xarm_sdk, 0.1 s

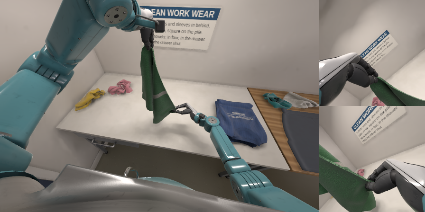R 521 -7 1006, -6 97 -24, 100 6 1, 0, tips 16 37 125, 22 49 125, 4 48 125. L 501 121 1380, 40 -2 -92, -92 0 -40, 0, tips 13 -39 124, 22 -50 126, 5 -48 124. Base. Head 10 50. Camera 100 13 1530, 63 11 -77, 18 -98 0
right.set_servo_cartesian([520.9, -7.3, 1006.2, 178.1, -76.0, 95.5])
right.set_gripper_position(0)
right.move_thumb(16.4, 37.1, 124.5)
right.move_index(21.8, 48.7, 125.2)
right.move_middle(4.0, 47.5, 125.2)
left.set_servo_cartesian([501.0, 121.0, 1379.8, -156.5, -1.1, -90.7])
left.set_gripper_position(0)
left.move_thumb(12.9, -38.9, 124.2)
left.move_index(22.1, -50.0, 125.6)
left.move_middle(5.0, -48.4, 124.3)
base.move(0.0, 0.0, 0.0)
head.move(10.1, 50.0)

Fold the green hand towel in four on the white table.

right.set_servo_cartesian([515.8, -35.0, 1016.9, 176.8, -71.0, 96.3])
right.move_thumb(19.9, 74.8, 104.1)
right.move_index(17.4, 22.9, 111.3)
right.move_middle(5.3, 35.1, 117.7)
left.set_servo_cartesian([497.7, 131.3, 1371.7, -157.8, -2.4, -91.2])
left.move_thumb(20.1, -75.7, 104.3)
left.move_index(18.1, -25.0, 112.0)
left.move_middle(4.7, -37.8, 118.3)
